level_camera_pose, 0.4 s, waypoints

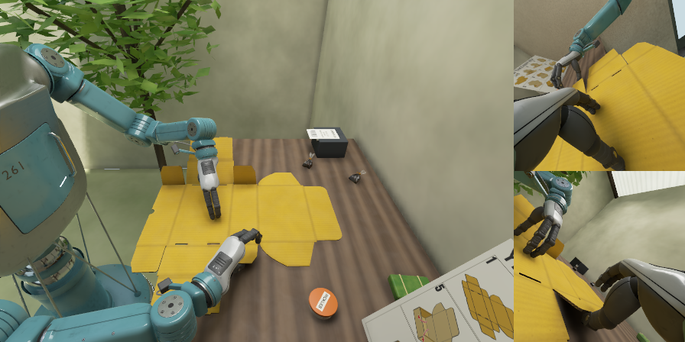R -18 520 368, 42 71 57, 42 -71 57, 53, tips 15 12 124, 21 81 126, 4 81 126. L -134 546 557, 2 100 -3, -33 3 95, 94, tips 15 8 124, 21 -101 125, 4 -100 126. Base. Camera 562, 1 60 80, 100 -1 0
R495630342542571557542429557053t500500500i500500500m500500500 L466636389502600497467503595094t500500500i500500500m500500500 B500500500

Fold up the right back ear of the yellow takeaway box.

R496622352542571557542429557051t500501500i500501500 L466641390500600500467500594091t499494501m497494501
